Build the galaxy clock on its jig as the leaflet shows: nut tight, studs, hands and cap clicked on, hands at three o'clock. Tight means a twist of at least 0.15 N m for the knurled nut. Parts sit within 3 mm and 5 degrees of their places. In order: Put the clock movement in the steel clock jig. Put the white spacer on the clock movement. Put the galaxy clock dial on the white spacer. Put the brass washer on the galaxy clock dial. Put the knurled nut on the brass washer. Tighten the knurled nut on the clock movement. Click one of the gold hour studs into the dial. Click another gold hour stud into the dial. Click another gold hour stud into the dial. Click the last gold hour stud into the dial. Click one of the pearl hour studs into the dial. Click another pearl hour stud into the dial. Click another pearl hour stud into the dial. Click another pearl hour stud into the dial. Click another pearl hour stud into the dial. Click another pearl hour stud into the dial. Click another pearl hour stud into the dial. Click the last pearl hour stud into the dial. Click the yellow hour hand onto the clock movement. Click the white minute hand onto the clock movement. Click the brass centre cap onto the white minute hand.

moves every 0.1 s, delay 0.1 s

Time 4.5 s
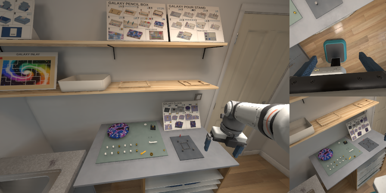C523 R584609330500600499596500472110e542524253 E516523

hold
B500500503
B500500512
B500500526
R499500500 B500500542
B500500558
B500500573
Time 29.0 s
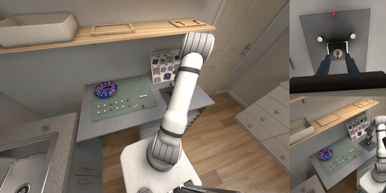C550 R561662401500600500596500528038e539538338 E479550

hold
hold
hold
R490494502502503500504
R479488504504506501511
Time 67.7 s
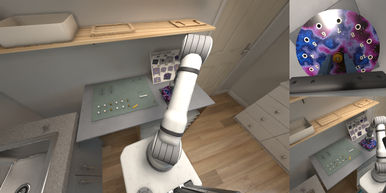C550 R561668401500600500400500508032e540541342 E479550

R500499500500456500500
R500498500500444500500
R500499500500442499500
R500500500500442499500
R500500500500442500500
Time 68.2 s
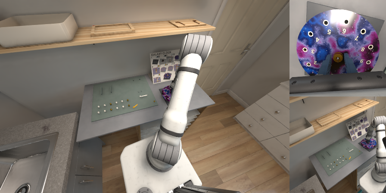C550 R561668401500600500437500422032e540541341 E479550

R500500500500442500500
R500500500500442500500
R500500499500442499500
R500500500500442499500
R500499500500441499500
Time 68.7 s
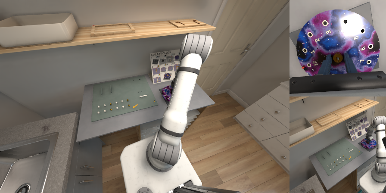C550 R561668401500600500524500403032e540541341 E479550

R500499500499441500500
R500500500499442500500
R500500500500442500500
R500500500500442499500
R500500499500442499500
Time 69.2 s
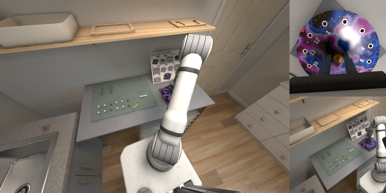C550 R561667401500600500596500471032e540541341 E479550

R500500500500442499500
R500500500500441500500
R500499500500441500500
R500500499500442499500
R500500500500442499500
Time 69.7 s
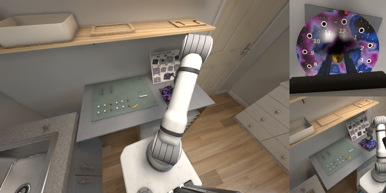C550 R561668401500600500574500567032e540541341 E479550

R500500500500442499500
R500500500500442499500
R500500500500442499500
R500499500499441500500
R500499500499441500500
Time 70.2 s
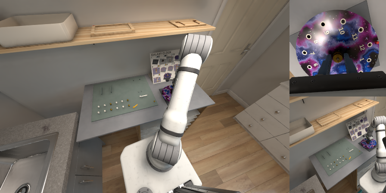C550 R561667401500600500470500596032e540541341 E479550

R500500500500442500500
R500500500500446500500
R500500500500465500500
R500500500500485500500
hold
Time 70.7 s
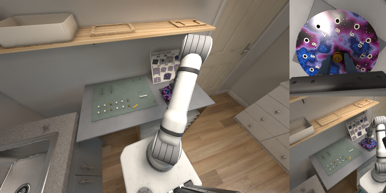C550 R561668401500600499420500560032e540541341 E479550

hold
R500500500500501500468
hold
hold
hold
hold
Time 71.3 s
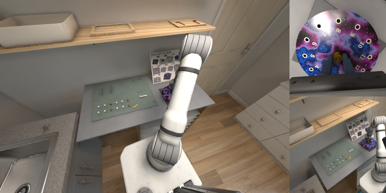C550 R561668401500600500420500560024e540541341 E479550

hold
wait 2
R500500500501523500500
R500501500501546500500
R500501500500557500500
R500501500500558500500
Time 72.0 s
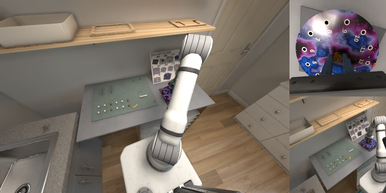C550 R561668401500600500469500595023e540541341 E479550

R500501500500558501500
R500501500500558501500
R500501500500558501500
R500501500500559500500
R500501500500559500500
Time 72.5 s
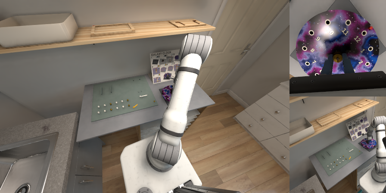C550 R561668401500600500566500575023e540541342 E479550

R500501500501558500500
R500501500501558501500
R500501500501559501500
R500501500500559501500
R500501500500558500500
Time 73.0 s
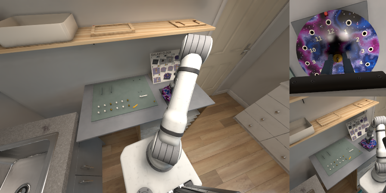C550 R561668401500600500600500493023e540541341 E479550

R500501500500558501500
R500501500500558501500
R500501500500559501500
R499501500500559501500
R499501500501558501500
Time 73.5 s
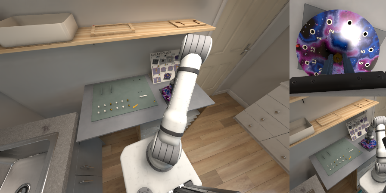C550 R561668401500600499545499411023e540541342 E479550

R499501500501558501500
R500501500501558501500
R500501500500559501500
R500501500500559501500
R500501500501558500500
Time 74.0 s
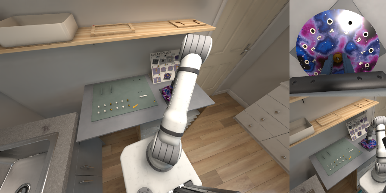C550 R561668401500600499438499421023e540542342 E479550

R500501500501558500500
R500501500501558500500
R500501500500559501500
R500501500500555500500
R500501500500536500500
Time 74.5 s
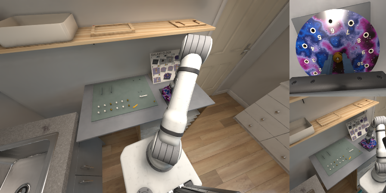C550 R561668402500600500400500500023e540542342 E479550

hold
hold
R500501500500500500500
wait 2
R500501500500499500510
R500501500500499500509
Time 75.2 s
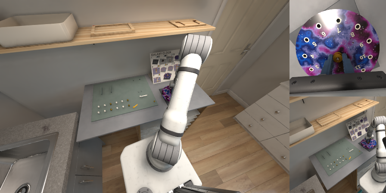C550 R561668402500600500401500513027e540542342 E479550

hold
hold
R500499500500488500500
R500499500500466500500
R500499500500449500500
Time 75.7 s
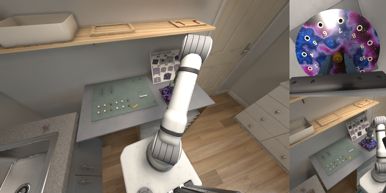C550 R561668402500600500401500483032e540542342 E479550

R500499500500442499500
R500499500500442499500
R500499500500442500500
R500500499500442500500
R500500499500441500500
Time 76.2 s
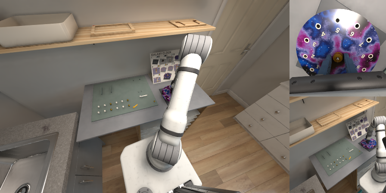C550 R561668401500600500454500411032e540541341 E479550

R500500500500441500500
R500500501500442500500
R500500500500442499500
R500500499500442499500
R500499500500442499500
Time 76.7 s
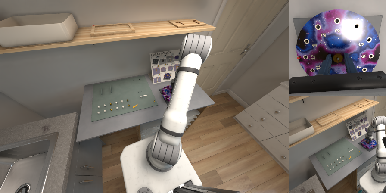C550 R561668401500600500553500415032e540541341 E479550

R500500500500442500500
R500500500499441500500
R500500500499441499500
R500500500500442499500
R500500500500442500500
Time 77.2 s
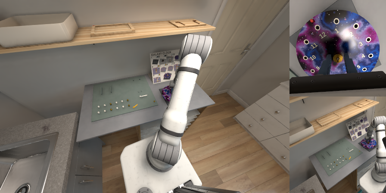C550 R561668401500600500600500501032e540541342 E479550

R500500499500442500500
R500500500500442499500
R500499500500442499500
R500499500500441499500
R501500500500441500500
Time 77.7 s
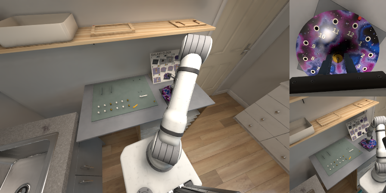C550 R561668401500600500541500591032e540541341 E479550

R500500500500442500500
R500500500500442500500
R500500500500442499500
R500500500500442499500
R500500500500442499500
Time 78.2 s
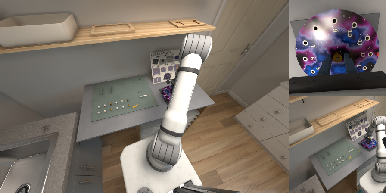C550 R561668402500600500444500583032e540541342 E479550

R500500499500454500500
R500499499500476500500
R500499500500493500500
hold
hold
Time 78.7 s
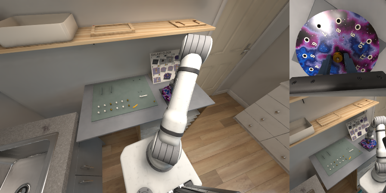C550 R561668401500600500420500561032e540541341 E479550

R500500500500500500468
hold
hold
hold
hold
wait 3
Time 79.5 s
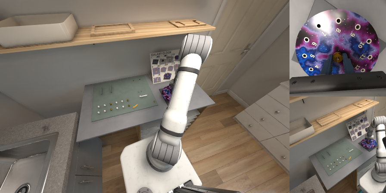C550 R561668401500600500420500561024e540541341 E479550

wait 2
R500501500500523500500
R500501500500546500500
R500501500500558501500
R500501500500558501500
R500501500500558501500
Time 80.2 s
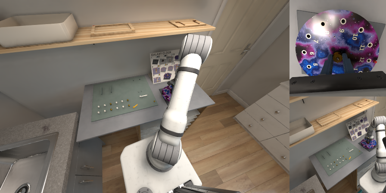C550 R561668402500600500479500598024e540541342 E479550

R500501500500559500500
R500501500500559500500
R500501500501559501500
R500501500501558501500
R500501500500558501500
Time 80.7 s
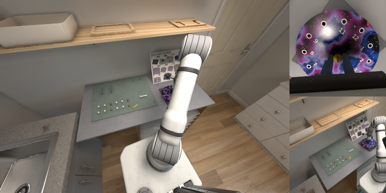C550 R561668401500600500573500568024e540541342 E479550

R500501500500558500500
R500501500500559500500
R500501500501559501500
R500501500501558501500
R500501500500558500500
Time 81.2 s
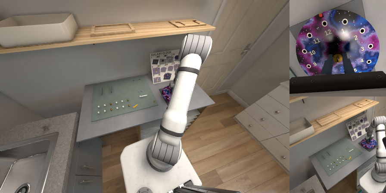C550 R561668401500600500598500482024e540541342 E479550

R500501500500558501500
R500501500501558501500
R500501500501559501500
R500501500500559501500
R500501500500558501500
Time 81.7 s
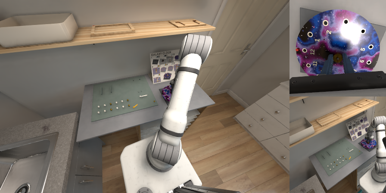C550 R561668401500600500535500406024e540542342 E479550

R500501500501558500500
R500501500501559500500
R500501500501559501500
R500501500501558501500
R500501500501558500500
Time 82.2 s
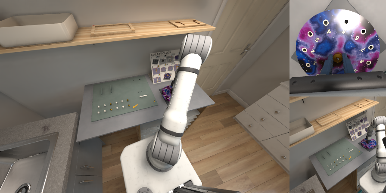C550 R561668401500600500438499421024e540542342 E479550

R500501500500558500500
R500501500500558500500
R500501500500555500500
R500501500501536500500
hold
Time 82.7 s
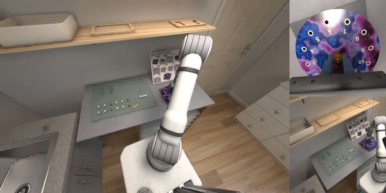C550 R561668401500600500401500511024e541542342 E479550

hold
R500501500500500500500
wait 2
R500501500500500500510
R500501500500500500508
hold
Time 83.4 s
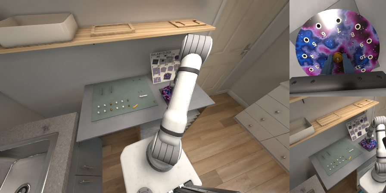C550 R561668402500600500401500514026e541542342 E479550

hold
hold
hold
R500499500500488500500
R500499500500467499500
R500499500500451499500
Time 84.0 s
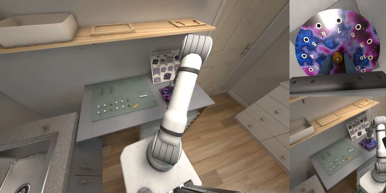C550 R561668401500600500400500502032e540542342 E479550

R499499500500445500500
R500500500500444500500
R500500500500444500500
R500500499500444499500
R500500500500445499500
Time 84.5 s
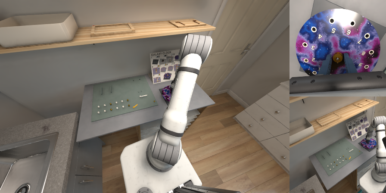C550 R561668401500600500441500419032e540541342 E479550

R500500500500445500500
R500500500499444500500
R500500500499444500500
R500499500500444499500
R500499500500445500500
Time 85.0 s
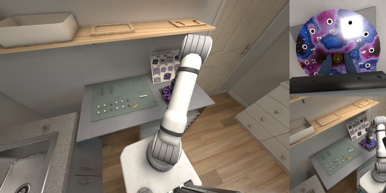C550 R561668401500600500535500406032e540542342 E479550

R500500499500445500500
R500500500500445500500
R500500500500444499500
R500499500500444499500
R500500500500444499500
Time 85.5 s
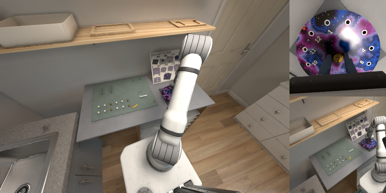C550 R561668401500600500599500486032e540541342 E479550

R500500500500445500500
R500500500500445500500
R500500500500444499500
R500500500500444499500
R500500500500444499500
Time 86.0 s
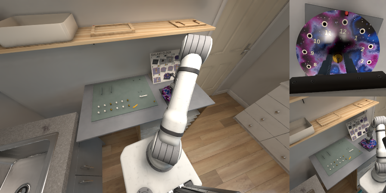C550 R561668401500600500566500575032e540541342 E479550

R501500500500445500500
R500500499500456500500
R500499499500477500500
R500499500
hold
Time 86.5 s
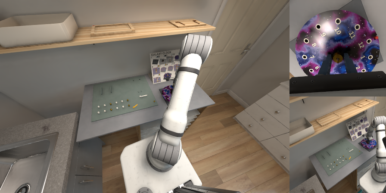C550 R561668401499600500513500599032e541541341 E479550

hold
hold
R500500500500500500468
hold
hold
hold
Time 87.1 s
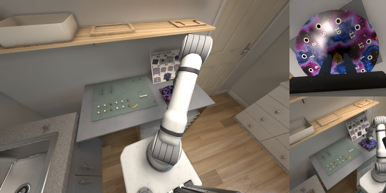C550 R561668402500600500513500599024e541541342 E479550

hold
hold
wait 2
R500501500500519500500
R500501500500538500500
R500501500500547500500
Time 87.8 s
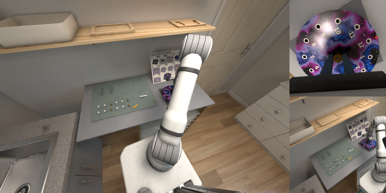C550 R561668402500600500529500596024e540542342 E479550

R500501500500548500500
R500501500500548500500
R500501500500548500500
R500501500501548501500
R500501500501548501500
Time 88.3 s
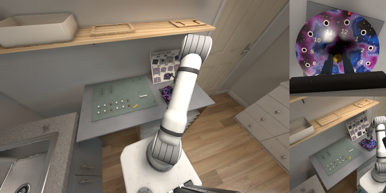C550 R561668402500600500594500534024e540542342 E479550

R500501500500548501500
R500501500500548501500
R500501500500544501500
R500501500500539501500
R500501500500536501500
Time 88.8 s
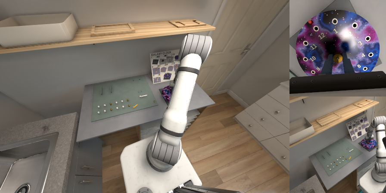C550 R561668402500600500593499464024e540542342 E479550

R500502500500536500500
R500502500501536500500
R500502500501536500500
R500502500500536501500
R499502500500536501500
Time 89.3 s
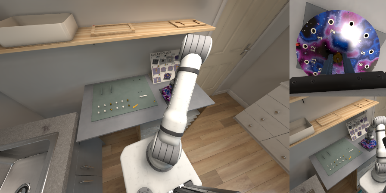C550 R561668402500600500551500414024e540542342 E479550

R499502500500536501500
R499502500500536500500
R499502500500535500500
R499502500501534500500
R499502500501523501500
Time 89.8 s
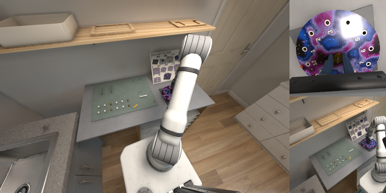C550 R561668402500600499498499400022e540542342 E479550

hold
hold
R500501500500501500500
R500500500500500500510
hold
